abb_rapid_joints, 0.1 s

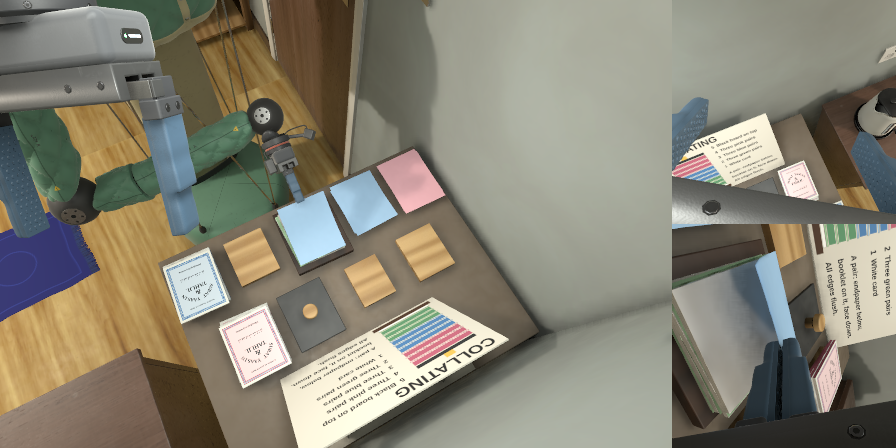R joints 14 19 -68 118 -41 -95 -14, 550 37 913, 85 -21 -48, 46 -12 88, 1. L joints 120 13 -90 96 80 -67 43, 760 -241 1591, 62 -38 -69, -67 -71 -21, 110. Torso joints 874. Base. Camera 946 -195 1859, -28 25 -93, 64 77 2
T_ROB_R: MoveAbsJ [14.2,18.9,-67.9,118.2,-41.3,-94.6,-14.4], vmax, fine, tool0;
T_ROB_R: g_MoveTo 1.4;
T_ROB_L: MoveAbsJ [119.7,13.1,-89.7,96.2,80.1,-66.7,42.7], vmax, fine, tool0;
T_ROB_L: g_MoveTo 110.0;
Set_torso [873.8];
Set_base [0.0,0.0,0.0];

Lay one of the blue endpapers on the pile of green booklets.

T_ROB_R: MoveAbsJ [12.5,18.0,-64.7,117.8,-31.6,-95.4,-15.8], vmax, fine, tool0;
T_ROB_R: g_MoveTo 0.3;
T_ROB_L: MoveAbsJ [119.7,13.2,-89.8,96.3,80.1,-66.7,42.8], vmax, fine, tool0;
Set_base [0.0,0.1,0.0];
